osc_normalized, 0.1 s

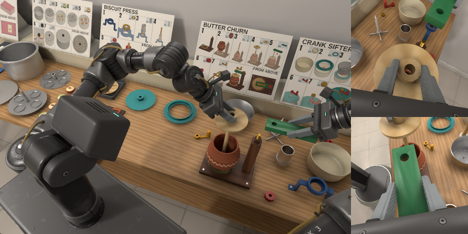R 622 -242 322, -19 70 -69, 97 26 0, 41. L 571 -56 314, 39 -60 -69, -84 -54 -1, 35. Camera 5 -251 931, 54 41 -74, 60 -80 -1

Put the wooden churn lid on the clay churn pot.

[0.000, 0.000, 0.000, 0.000, 0.000, 0.000, 0.44, -0.002, 0.000, -0.047, 0.000, 0.000, 0.000, 1.00]
